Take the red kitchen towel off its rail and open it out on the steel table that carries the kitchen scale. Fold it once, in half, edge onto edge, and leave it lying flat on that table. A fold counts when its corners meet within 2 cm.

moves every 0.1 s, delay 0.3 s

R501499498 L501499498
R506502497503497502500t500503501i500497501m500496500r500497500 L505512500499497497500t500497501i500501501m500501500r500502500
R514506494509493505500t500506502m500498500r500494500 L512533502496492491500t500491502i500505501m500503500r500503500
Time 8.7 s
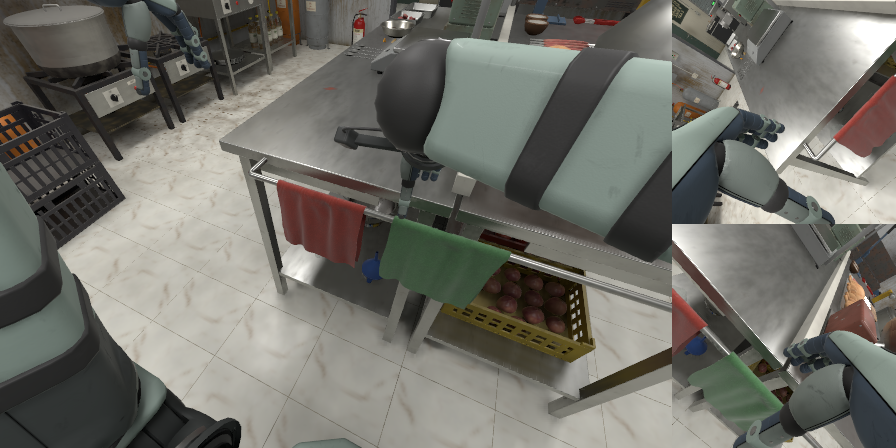C547 R526577334500600499542501591081t513490603i518589604m503590605r489590602e547518252 L445538349501600501458501409081t513510603i518411604m503411605r489410602e455507271

R519508491512490507500t500501500i500499500r500499500 L518545504495489488500t500498501i500502501r500503500
R520508490512489508500t500502500i500497500m500497500r500498500 L520548504495489487500t500494502i500503501m500503501r500503500
R518508491512489508500t500505500i500495500m500495500r500495500 L517548503495489487500t500501500i500498499m500501500r500501500
R517509491513490508500t500506500i500494500m500495500r500495500 L516549502495489486500t500497501r500503500
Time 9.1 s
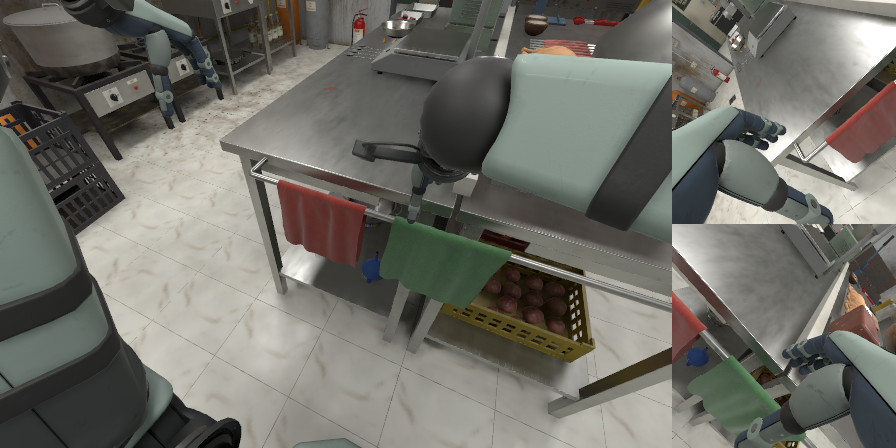C547 R530579333493599510533493594081t513494604i518586605m503587605r490586602e561516248 L450551351512599496467500406078t513505605i518417606m503413605r490413602e462508273

R518509491513490508500t500506500i500494500m500495500r500495500 L517549502495490486500t500492501i500501500m500502500
R519510491512489508500t500505500i500494500m500495500r500495500 L518549501495490487500t500500499i500498499e509510521
R519510492512489508500t500506500i500494500m500493500r500495500 L519549501495489487500t500501499i500499499m500504500r500502500e508511524
R520510492512490508500t500506500i500494500r500495500 L519549501496489486500i500497499m500504500r500502500e503512525
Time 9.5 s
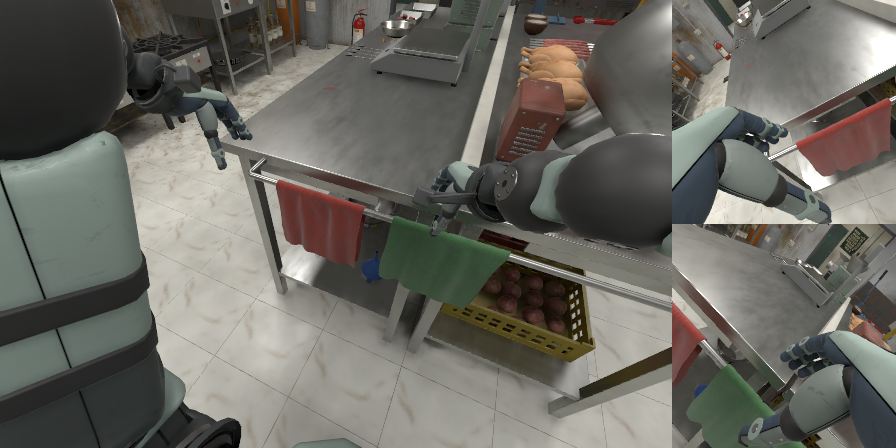C547 R536582330480595524521480596071t513498604i518580605m503582605r490582602e578519243 L458570352532595492481498402075t513503605i517418606m503414605r490415602e466510277

R519509492512490508500t500506500i500494500m500495500r500495500 L518549500497489486500t500500499m500504500r500503500e499514527
R518510491512489507500t500505500i500494500m500495500r500495500 L518549500497488486500t500499500e498516530
R518510492512489507500t500505500i500495500m500492500r500495500 L518548500497488487500t500497500m500503500r500503500e497519533
R518510493512489508500t500505500i500495500m500495500r500495500 L518547499497488487500t500495501i500495499m500501500e496524535
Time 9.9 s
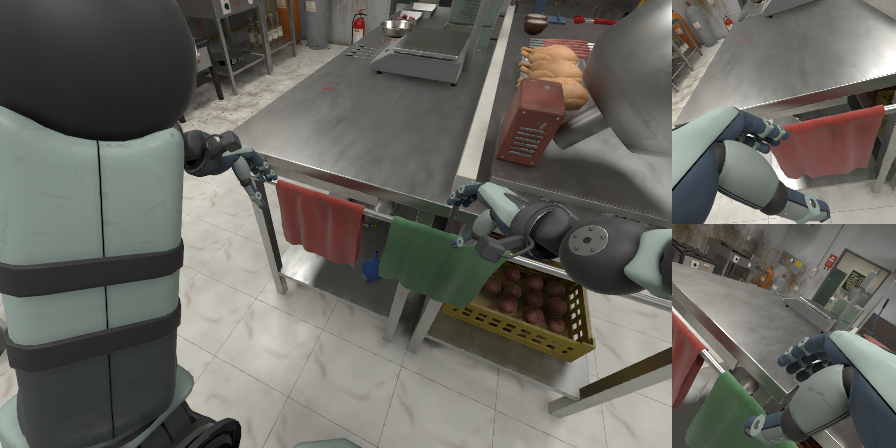C547 R545587327461584538508462592055t513506604i518572605m503575605r490575602e604536233 L467595353554584493498493400070t513502605i517421607m503419606r490418602e468516290

R514507494509492506500t500505500i500496500m500495500r500495500 L518546499498488487500t500490501i500498500m500502500r500502500e495528535
R506503497505497502500t500502500i500499500m500499500r500495500 L518545499498487487500t500498500i500496499m500502500r500503500e495533535
R499499499t500507500i500496500m500497500 L517543498499487487500t500499499i500501499m500504500r500504500e496537534
Rt500501500i500499500m500498500r500499500 L517542498499486487500i500505499
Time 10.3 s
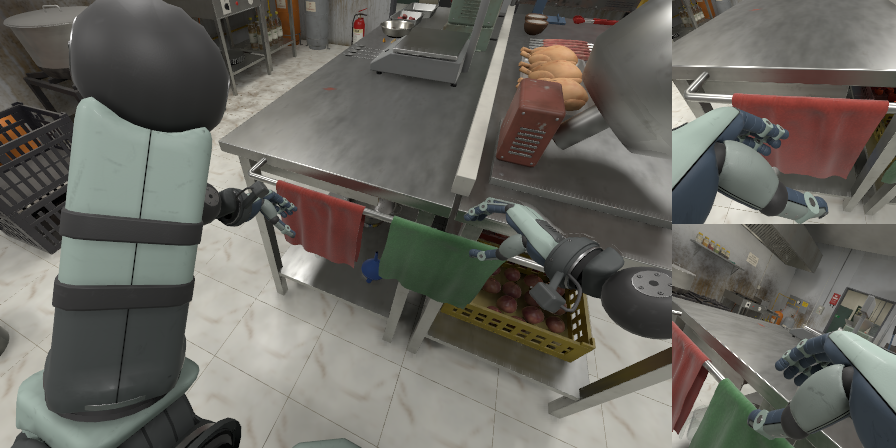C547 R552591324446572544500448585043t513512604i518566605m503568605r490569602e616553224 L476616354571570501515487402065t513497605i517418606m503421606r490421602e465526305

Rt500503500i500498500r500499500 L518539499499486488500t500499500i500508499m500504500r500503500
Rt500499500i500501500m500499500 L518536499500486489500t500497500i500498500m500502500
Rt500499500 L517534497500485489500t500490500i500500501m500504500r500503500
L516532497500484490500t500498500i500503500
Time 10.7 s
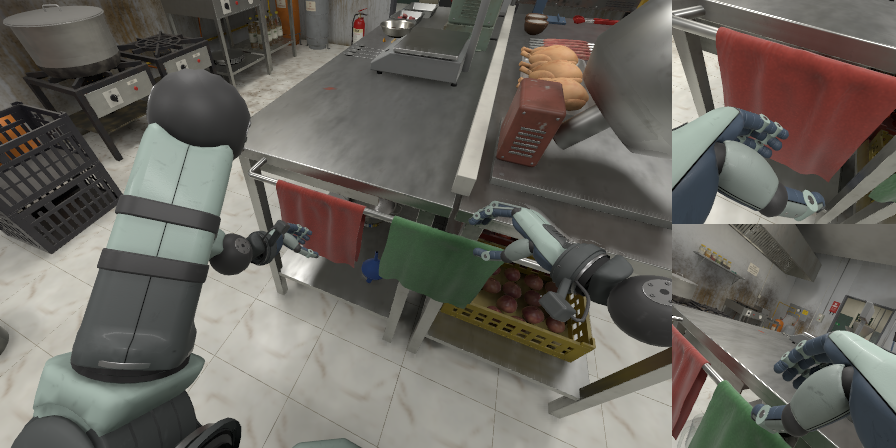C547 R552591324446572545499446584037t513515604i517564605m504565605r490566602e616554224 L486634354582555516531480407059t513496605i517423606m504425606r490425602e464543319

L515529497501484491500t500499500i500508499m500503500r500503500
L515527496501484491500i500507499m500502500
L514525496500484491500t500498500i500496500r500503500
L514520497501484491500t500490499i500499500m500504499r500503500
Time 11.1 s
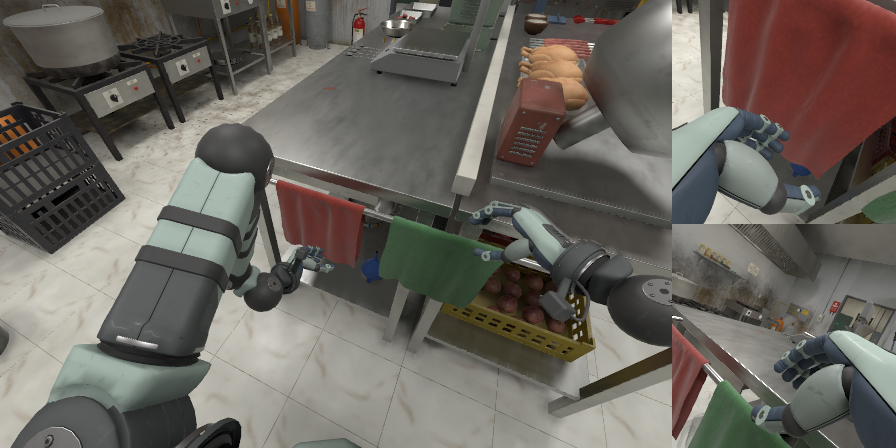C547 R552591324446572545499446584038t513514604i518564605m504565605r490565602e616554224 L493649354583542536549473417051t513491605i517426606m504429606r490428602e467559325

L513517498501484492500t500498500i500504500m500503500r500503500
L513515498500483493500t500499500i500506500m500503500r500503500
L513512498500483494500t500501500m500503500r500503500
R500500499 L513510498501483494500i500504500
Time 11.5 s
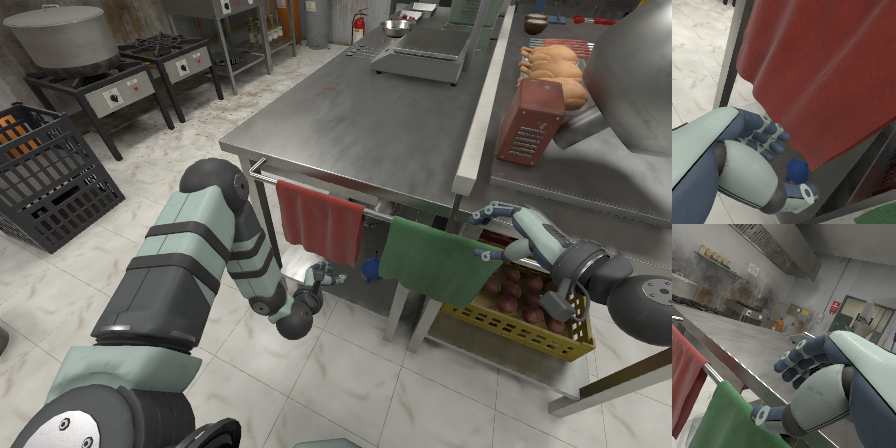C547 R552591324446572545499446584038t513514604i518564605m504565605r490565602e616554224 L499657353578532554562467429045t513486604i517426606m504432605r490431602e454571329

L513509498501483493500t500498500i500504500m500503500r500503500
L512507498501483493500i500505500
L511504498501483494500t500495500i500502500
L511503498500483494500t500499500i500502500
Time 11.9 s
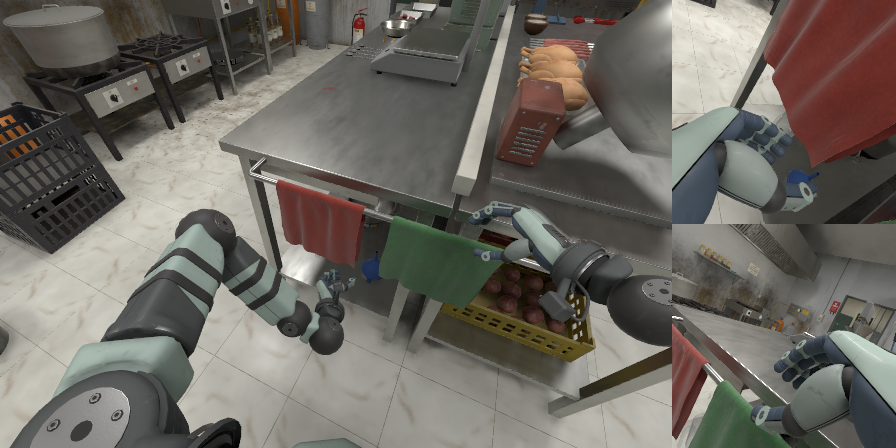C547 R552591324446572545499446584038t513514604i518564605m504565605r490565602e616554224 L504663354563525573576461448040t513486604i517433606m504435605r490434602e443595327

L510501499500483494500
L509500499500483494500
L509498499500483494500t500501500
L508497500500483495500
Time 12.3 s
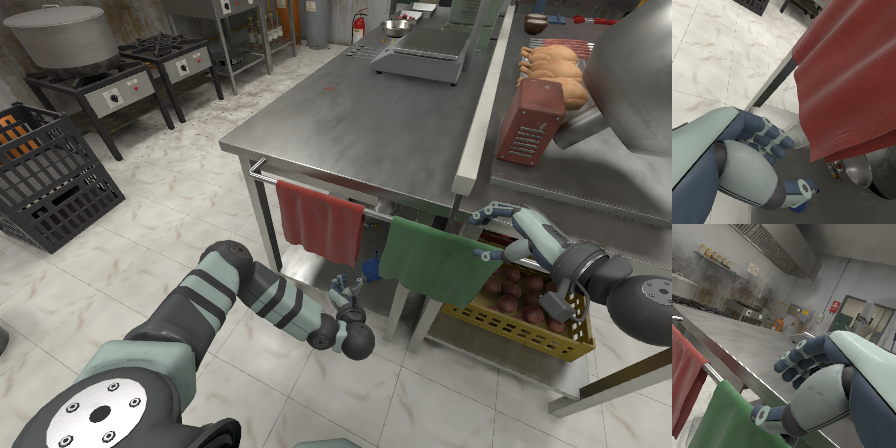C547 R552591324446572545499447584038t513514604i518564605m504565605r490565602e616554224 L508665354543520588583454469035t513484605i517436606m504437605r490436602e449609323

L505497500501487497500
L502498499501494498500
L500499499500499499500
hold
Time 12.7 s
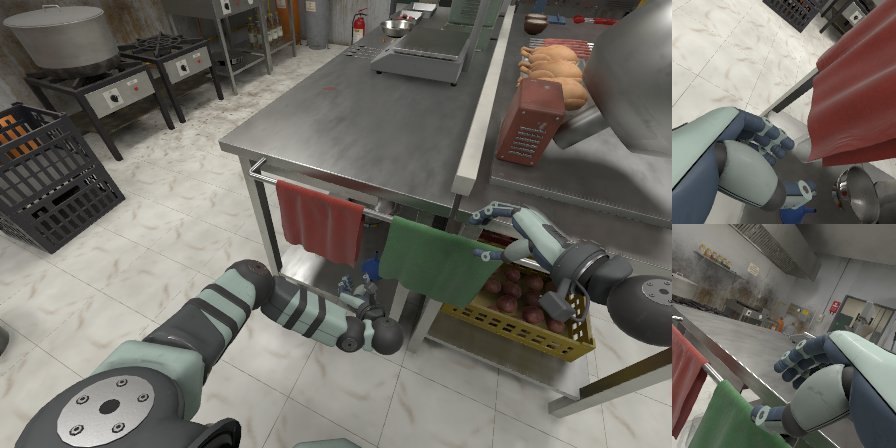C547 R552591324446571545499446584038t513514604i518564605m504565605r490565602e616554224 L511664354521517596584447491036t513485605i517437606m504437605r490436602e457617318

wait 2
L499499500
R499499499 L499498500
hold
R498499499
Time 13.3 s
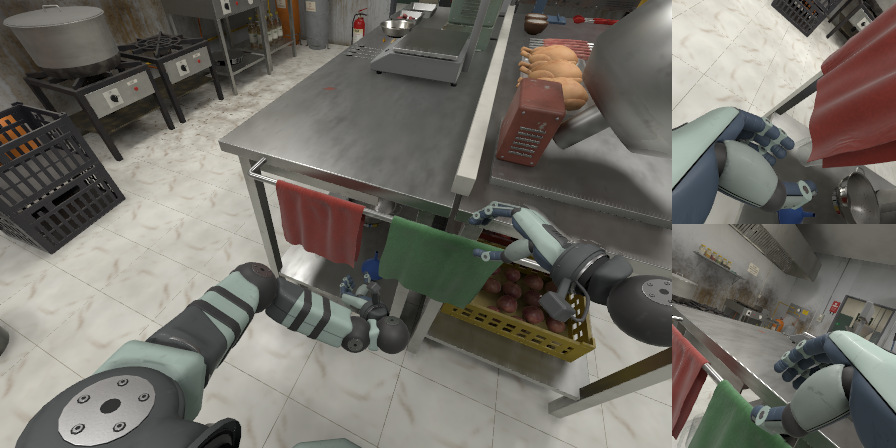C547 R552591324446571545499446584038t513514604i518564605m504565605r490565602e616554224 L511664354518517597584446493036t513485605i517437606m504437605r490436602e459618318

hold
R499499499
L499499501
L498500508500498503500
L496501515500496505500
